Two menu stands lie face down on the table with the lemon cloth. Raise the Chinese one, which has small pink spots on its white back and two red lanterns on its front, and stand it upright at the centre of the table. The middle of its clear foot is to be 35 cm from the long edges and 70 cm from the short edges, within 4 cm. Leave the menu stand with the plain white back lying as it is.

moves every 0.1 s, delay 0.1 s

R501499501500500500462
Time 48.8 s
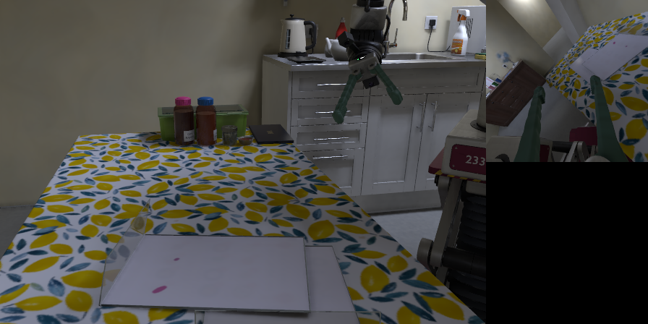C519 R560544453480539410416541536096e585434499

R495500499500499501500
R487501495501499502500
R475502489502498504500
R464504485503497507500
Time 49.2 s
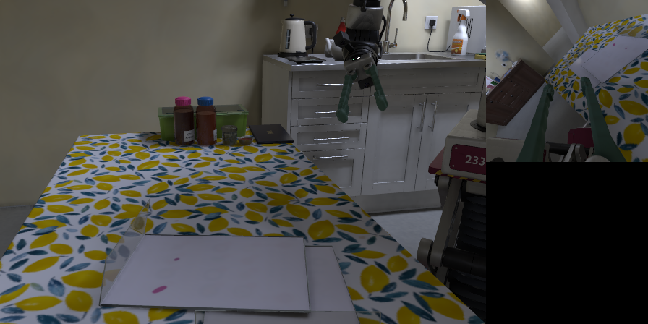C519 R556544451481540410415539536058e584434498

R456505481504496508500
R451506479505496509500
R450506478505496509500
R450507478504497509500
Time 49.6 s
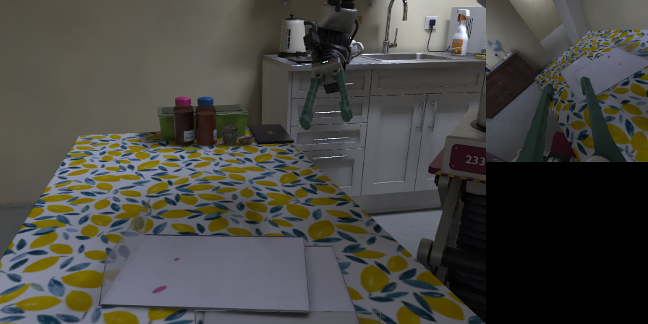C519 R537547442483544412409526531058e578436491

R450509478504497510500
R451510478505496510500
R450510478505496509500
R450511478505497509500
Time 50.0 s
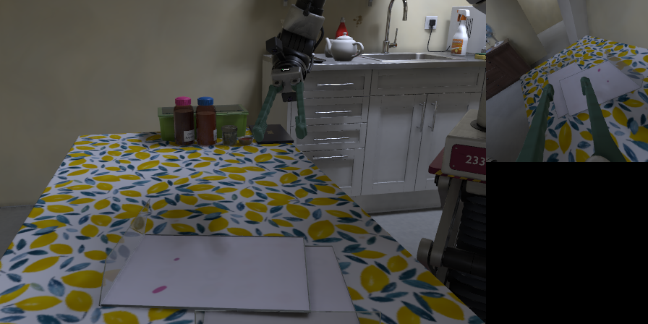C519 R515551433483547414404512525058e569442484

R451512479504497510500
R452513480504497510500
R452515480505497509500
R452516479505497509500
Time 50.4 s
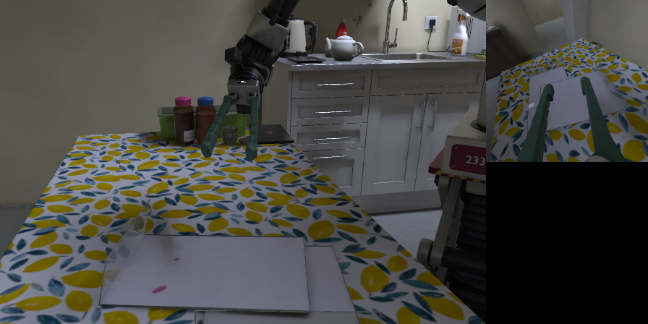C519 R493557424483551415402498519058e560452478

R452518479505497510500
R453520480504497510500
R455521481504497510500
R458522483504497509500
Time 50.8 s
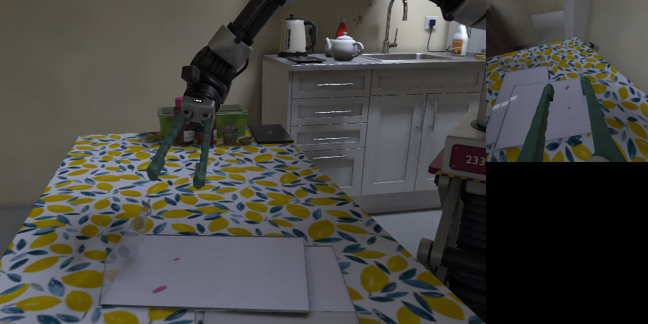C519 R472566414482554418402485511058e550467471

R467520486503499506500
R477516491
R488509496
hold
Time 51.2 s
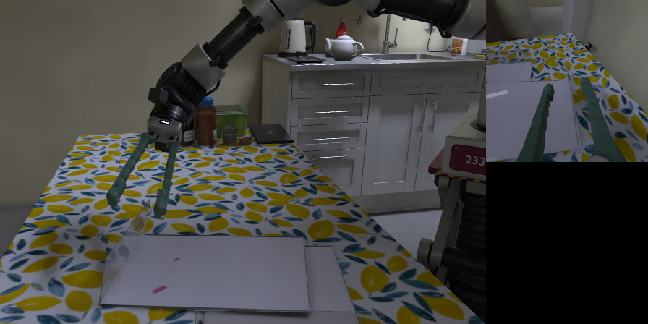C519 R459574408481556419403478508058e544483465

R500500502500501501500
hold
hold
R500505502
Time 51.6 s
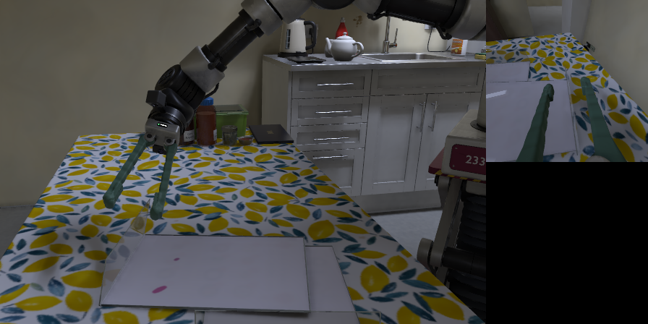C519 R458574408480556419403477508058e544485465

R498513502
R496521501
R495524501500501500500
R497523501
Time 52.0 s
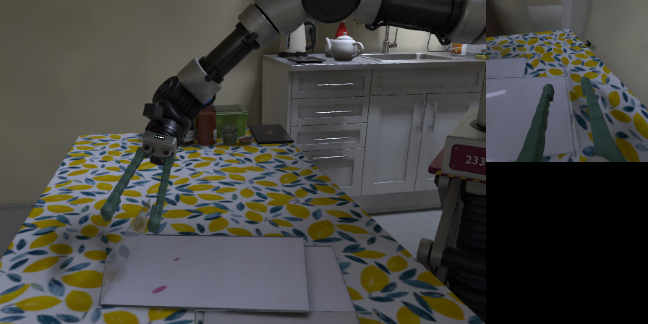C519 R457581408480556420403478508058e542491465

R498519501
R499511501
R501504502
hold
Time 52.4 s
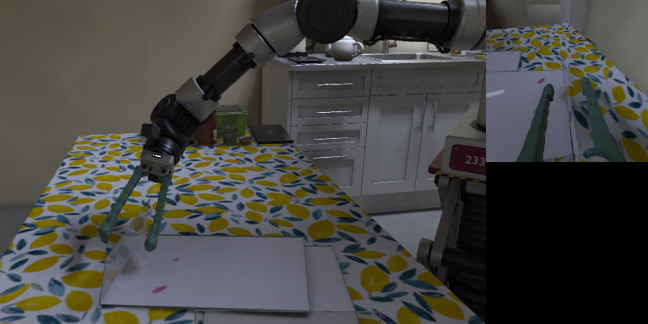C519 R455588408480556420403478509058e541499465

hold
R501499501
hold
R502499501500500500460
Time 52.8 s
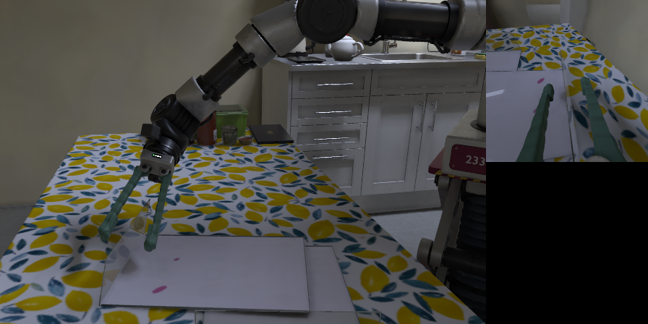C519 R455588408479556420403477509058e541499465

R502499501500500500460
R502499501500500500460
R502499501500500500469
hold
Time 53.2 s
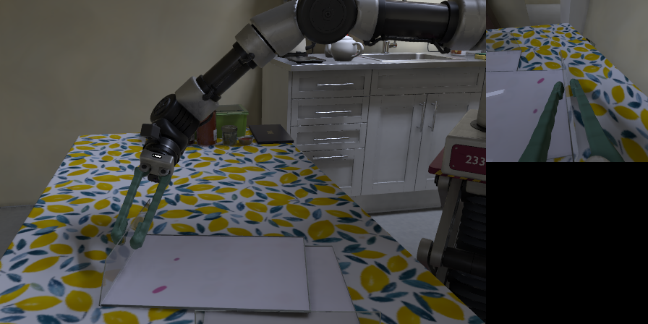C519 R455588408480556420403477509009e541499465

hold
R502497501
R502490502500500499500
R504482506499500498500
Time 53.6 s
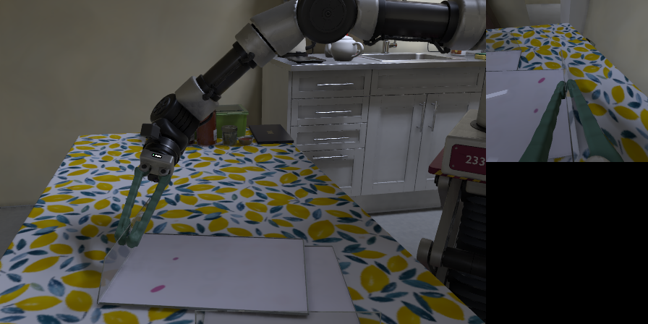C519 R455588408480556420403477509001e541499465

R511476517499499497500
R520476529499497496500
R527483539500496497500
R531493544500495498500
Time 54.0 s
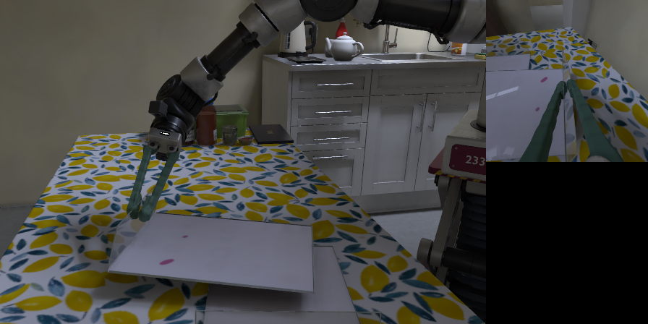C519 R460579417483556419402480507001e542490469

R532497545499495499500
R532499545499495499500
R532500545500495499500
R532499545500494499500
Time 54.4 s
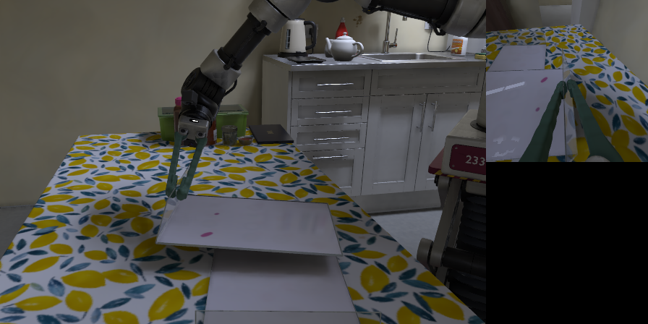C519 R474578436488556418402479501001e545482480

R532499545500494499500e502501512
R532500545500495499500
R532500545500495499500
R533501546500495499500
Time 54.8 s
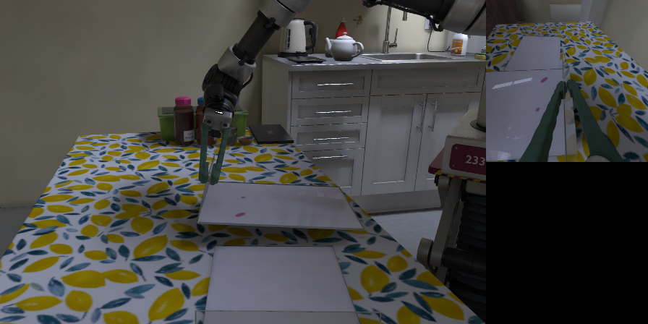C519 R488578454493556418403479493001e549478490

R532502545500495499500
R530506542500495500500
R527514538499496501500
R523520531499497501500
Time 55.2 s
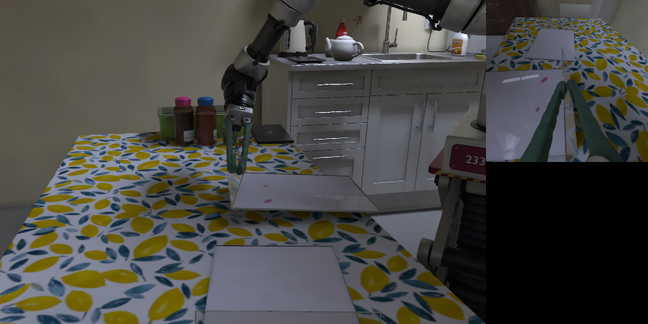C519 R501580473498556417404477487001e552477501

R514520518500498501500
R506515506500499502500
R502509501
hold
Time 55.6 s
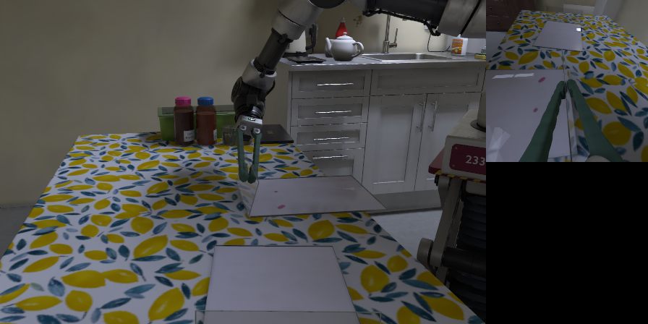C519 R506588479498555417404474485001e553484507

hold
hold
hold
R501501502500500500540
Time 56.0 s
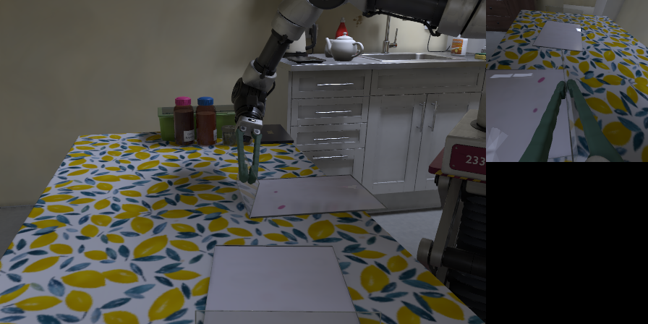C519 R506588479498555417405474485001e553484507

R501501502500500500540
R500499503500500500540
R500497502500500501525
R502491500500500502500
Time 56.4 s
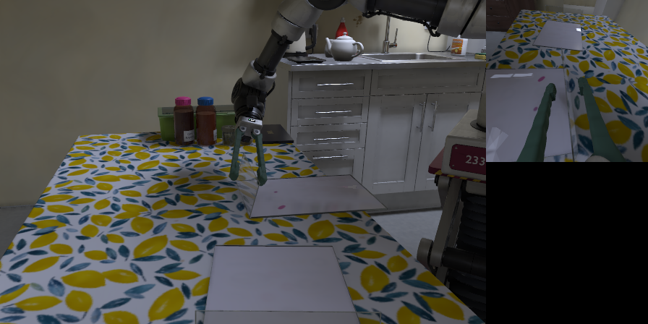C519 R506588479498555417405474485052e553484507

R505483499499500504500
R513472501499500508500
R523466504498500512500
R536472507497500516500
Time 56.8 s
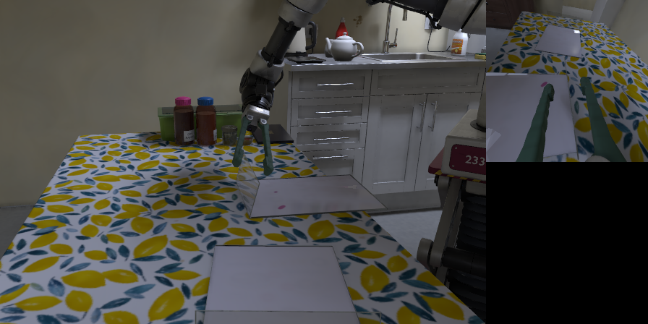C519 R509580479493554416407465486057e556476508

R546483509497500517500
R552494509497499516500
R554500509497499516500
R553505509497499515500
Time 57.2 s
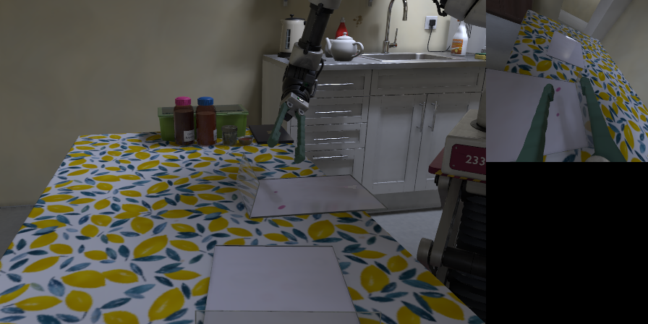C519 R529573482479547414419442488057e568463518

R553508510498499514500e515507523
R554510510498499514500
R553511509497499514500
R553513509497499514500
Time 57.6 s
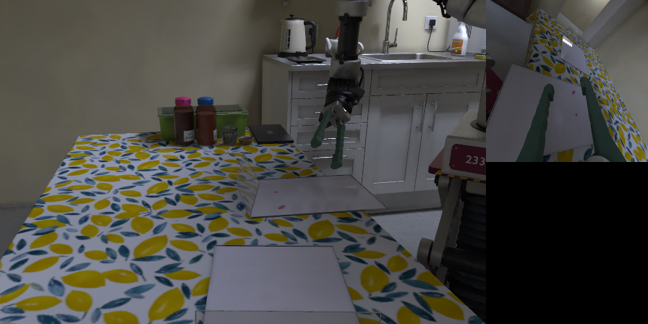C519 R552577485469539413434425490057e579465532

R552515509498499514500
R550518508498499515500
R547522508497499517500
R537525507497499518500
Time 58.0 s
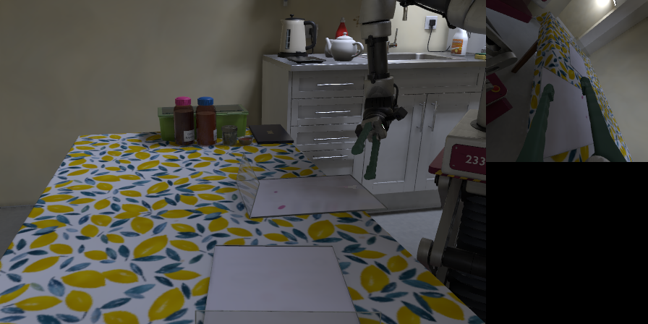C519 R574583488461527412453412493057e592478548

R524526505497499518500
R506526501497499517500
R488524498498500517500
R475519495499500515500
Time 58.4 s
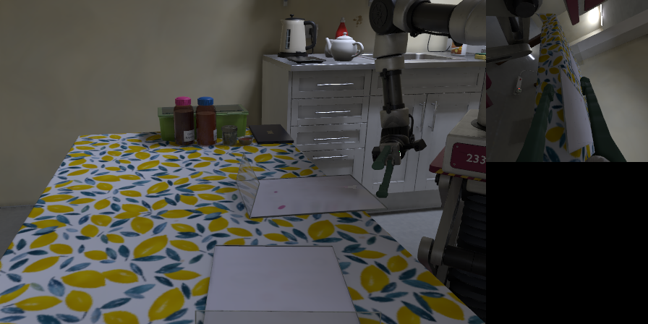C519 R582595490456511411480402498057e604500560

R469512492499500513500
R470507489500501509500
R474504486501501506500
R484501491
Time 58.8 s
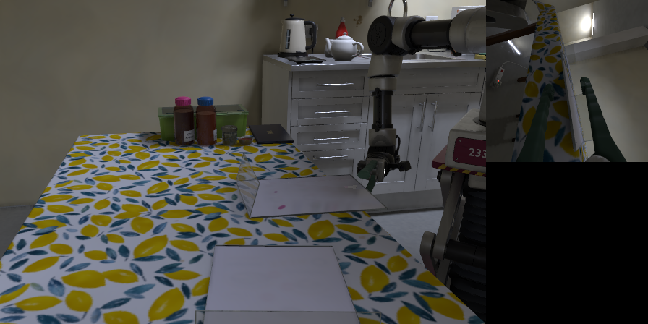C519 R571599489455500411498400501057e602514559

R496500500
hold
hold
R500500500
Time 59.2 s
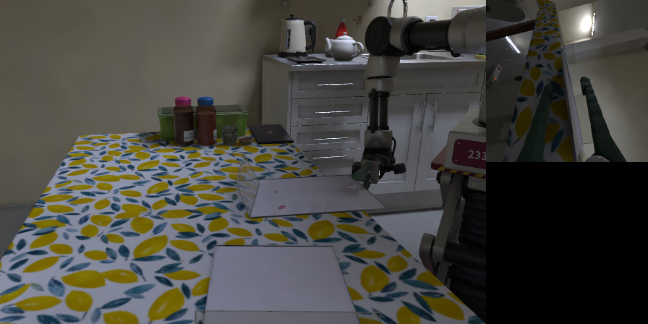C519 R569599488455500411500400500057e601515559

R498500497
R497500494
R497500496
R498500498
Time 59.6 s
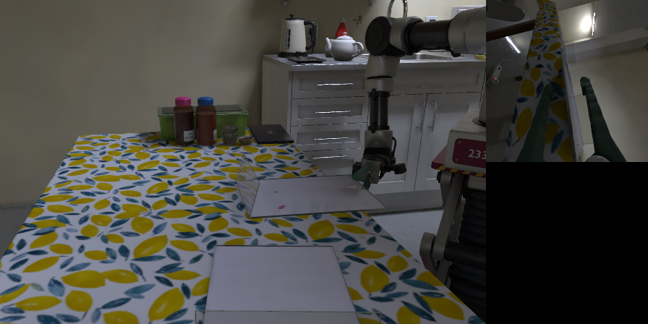C519 R569599487454500411500400500057e600515559

hold
hold
hold
R499500499500500500460
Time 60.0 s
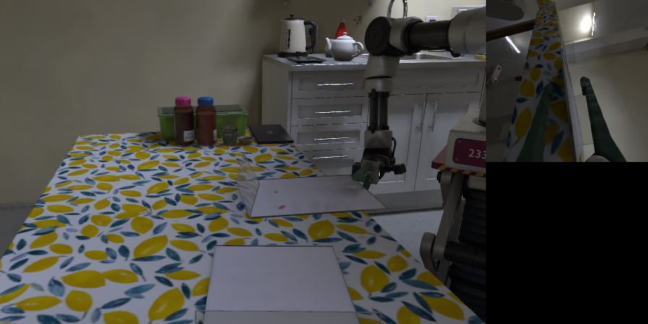C519 R569599487454500411500400500057e600515558

R499500499500500500460
R499499499500500500460
R500499500500500500467
hold
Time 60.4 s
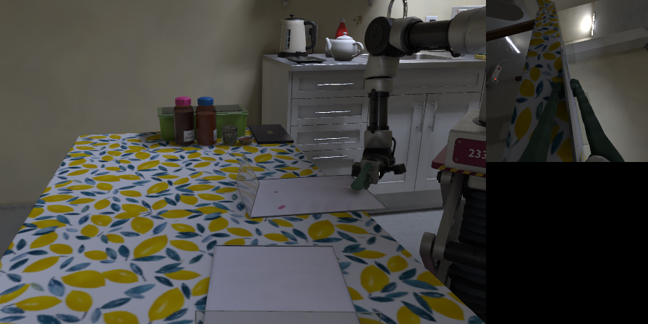C519 R569599487454500411500400500009e600515558

R499501499
hold
R499496499501500498500
R499489499501500495500
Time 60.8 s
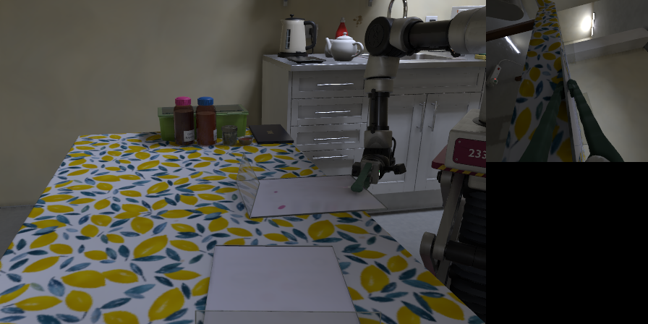C519 R569599487455500411499400500003e600515558

R498479499501500491500
R496469499502500487500
R493461498502500485500
R491458497502500483500
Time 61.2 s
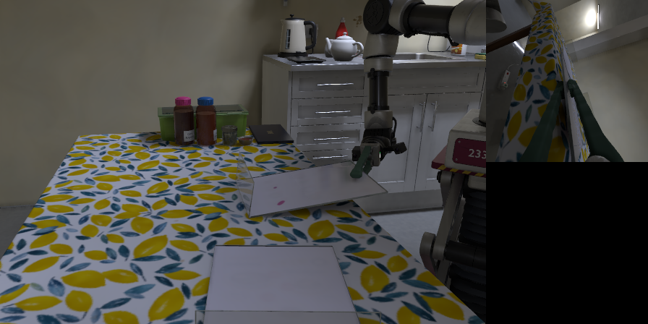C519 R568589487455510411483401497003e597500557

R487456495502500483500
R484454493502501483500
R483454488501504484500
R481455482501506485500
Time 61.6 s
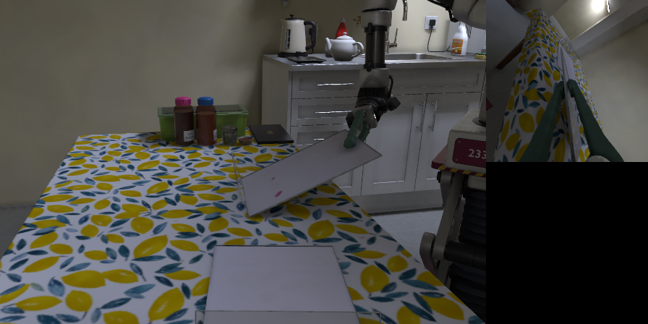C519 R562569485458526413457410494003e591470544

R478459477500508486500
R474460473499510486500
R473465472499511488500
R472468472499512489500
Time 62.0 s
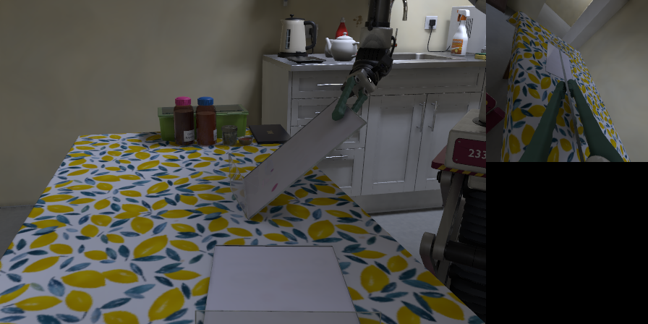C519 R552552475454537420436423501003e591444523

R470471472498513490500
R468474473497513490500
R467477474496514491500
R465480477497514491500
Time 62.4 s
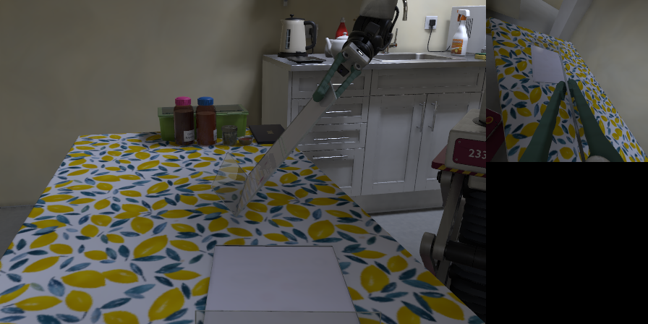C519 R539540464446545429425436517003e595429503

R465483479496514491500
R464485481496515492500
R463487484496516493500
R463488486495516493500
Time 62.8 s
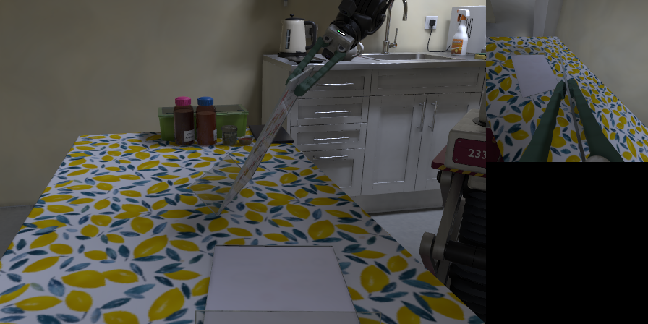C519 R524533455439550439422450537003e598422489

R463489489495515493500e507496493
R463490492494515493500
R465490496494516494500
R467490498494516494500
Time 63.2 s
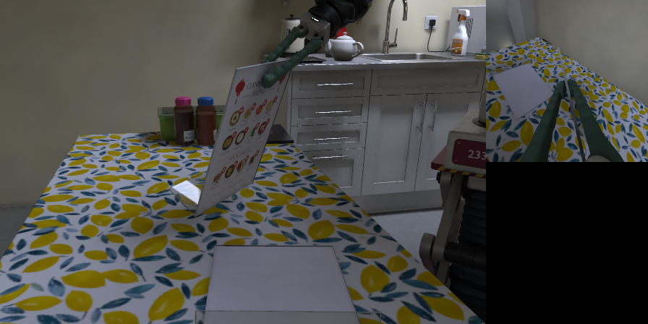C519 R508529450433554450427464558003e598421482

R469490502493515494500
R470490506492516495500
R474491511492516496500
R479490516491515496500
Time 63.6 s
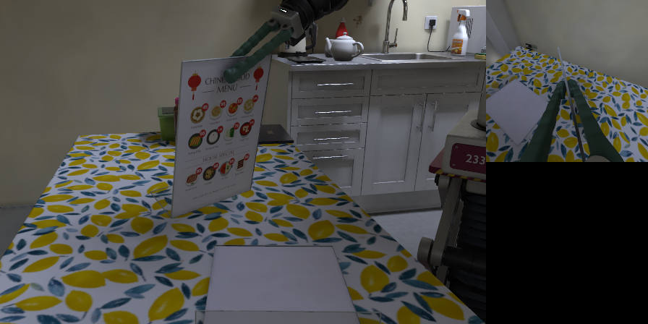C519 R492528447428558461440477577003e597421480

R483488524490515496500
R480491520490515496500
R476496513491515496500e482509499
R477498512490514496500e482510500
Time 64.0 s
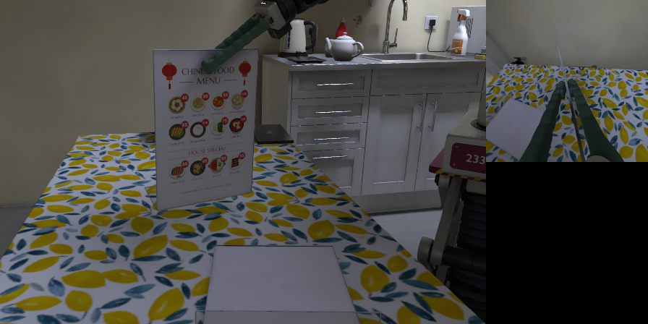C519 R483525455424558470459493591003e595422481

R480499517488513496500e483510503
R485499524487512497500e484512509
R489503532486510497500e481517521
R489512531486506497500e478525535
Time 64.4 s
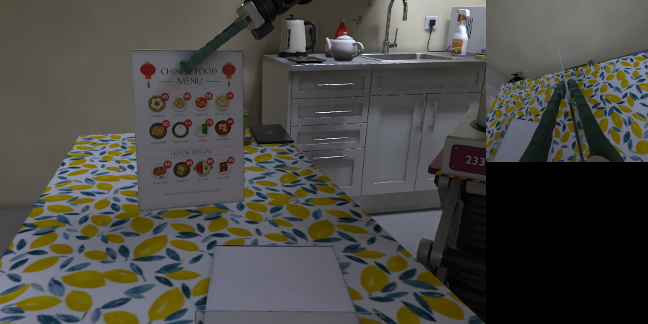C519 R474525462422557474477512597003e591425487

R490519522489502498500e477526530
R495520514493500499500
R500516506
R501512503
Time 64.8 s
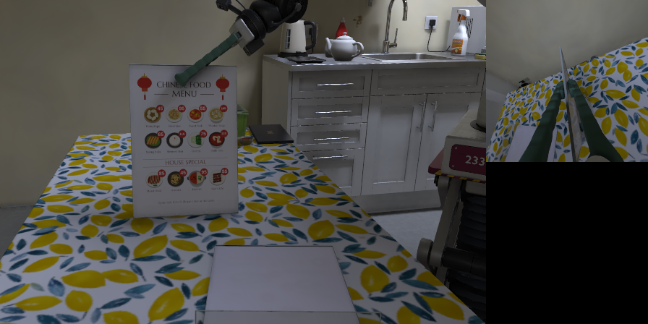C519 R471534469423556469481526595003e586434502

R501507502
hold
R502503502
hold
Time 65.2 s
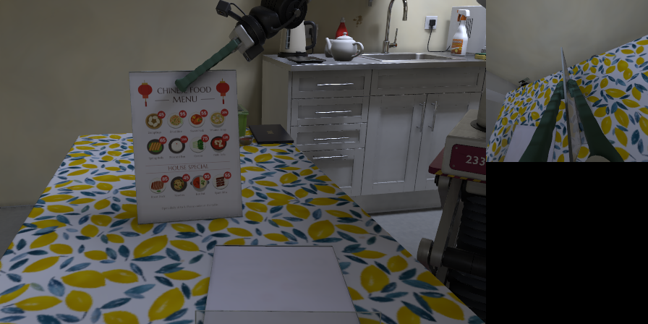C519 R471536469423556469481526595003e584436502

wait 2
R502503502500500500537
hold
R503502502
R504501503
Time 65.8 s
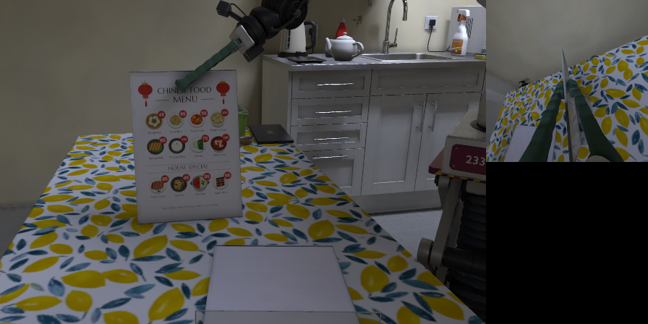C519 R471536469423555469481526595003e584436502

R508497504
R512490506
R521479510
R530471514
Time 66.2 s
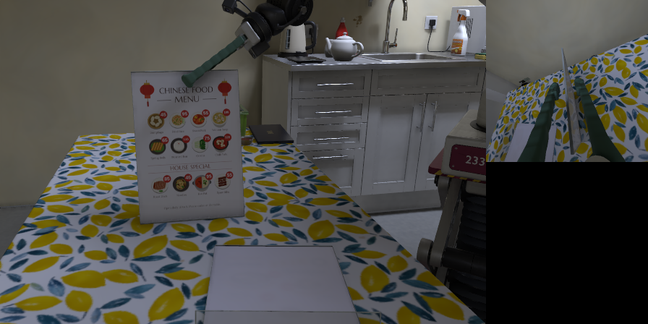C519 R475533470423556469481526595042e587434502

R535466517
R537464518e538480499
R536465517e538482497
R533468516e534484490
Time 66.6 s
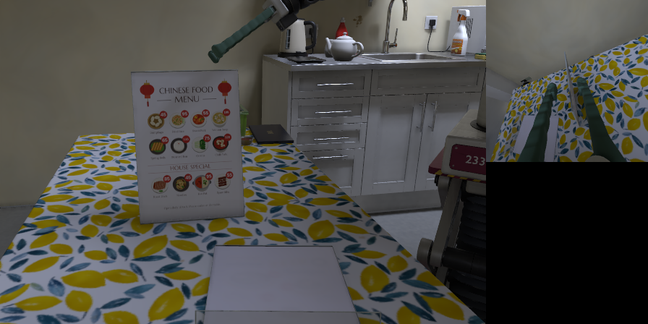C519 R490519477423556470482526595043e605424503

R526475513e523488486
R517483509e512492488
R508491505e501498494
R503496503500500500500e495501499
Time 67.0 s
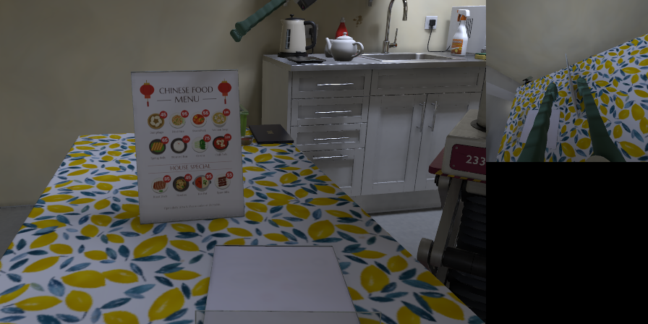C519 R500510480423556470482526595043e619417497

Re492502501
hold
hold
hold
R501497503
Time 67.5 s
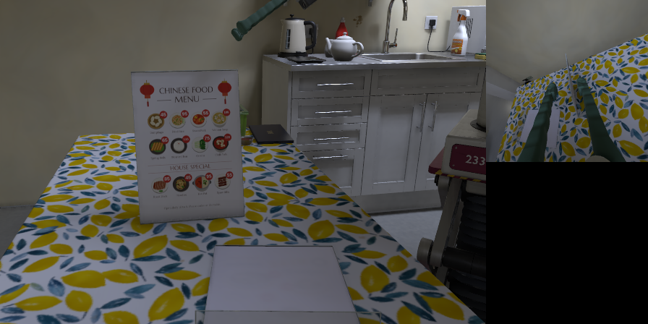C519 R500510480423556470482526595043e620417497

R501497505
R502497507
R502497506
hold
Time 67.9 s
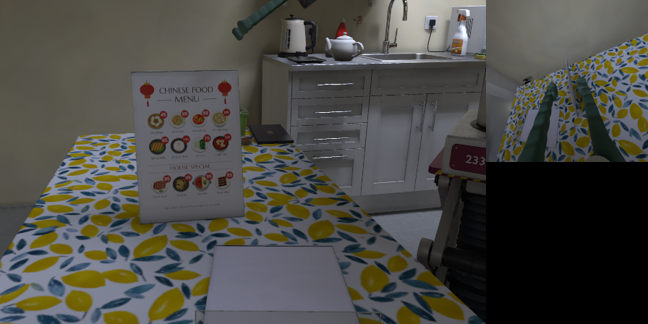C519 R501510482423556470482526595043e620417497

hold
hold
hold
hold
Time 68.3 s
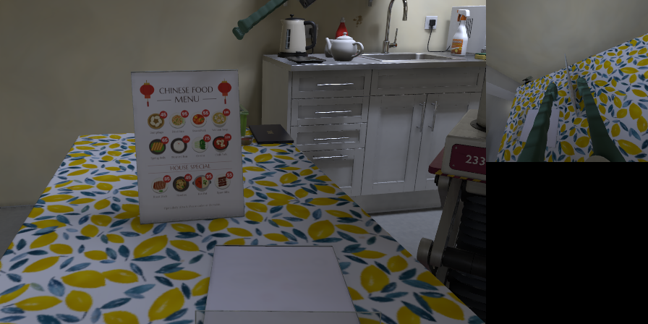C519 R501509482423556470482526595043e621417497

hold
hold
hold
hold
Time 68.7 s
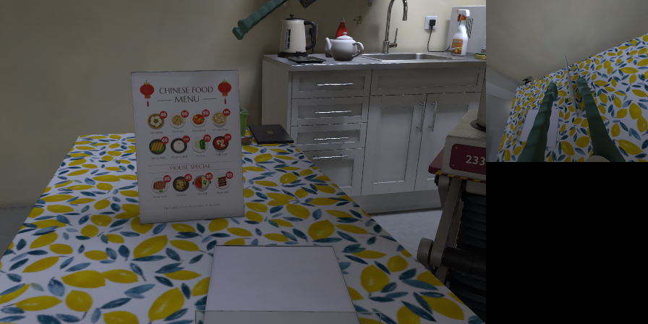C519 R501509482423556470482526595043e621417497

done
